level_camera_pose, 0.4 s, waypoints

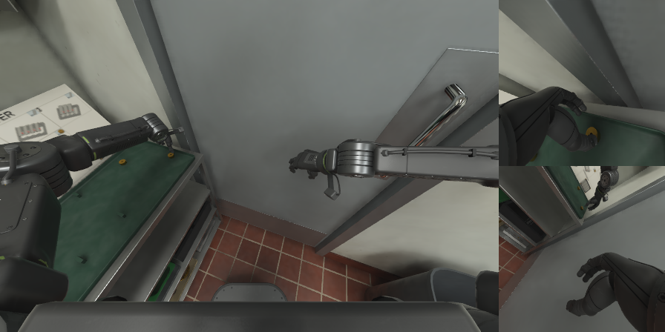R 174 434 328, 20 94 28, -82 0 58, 42, tips 12 12 105, 20 67 105, 5 66 105, -8 34 56, -18 33 50. L -349 516 534, 0 100 -1, 48 -1 -88, 42, tips 12 -12 104, 20 -66 105, 6 -66 106, -8 -34 55, -18 -33 50. Base. Head 0 50. Camera 575, 0 77 63, 100 0 0
R543608332520594528418500558042t500500500i500500500m500500500r500500500l500500500 L413629383500600499548499412042t500500500i500500500m500500500r500500500l500500500 B500500500 E500500

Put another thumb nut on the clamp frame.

L410634381500600500548500412042
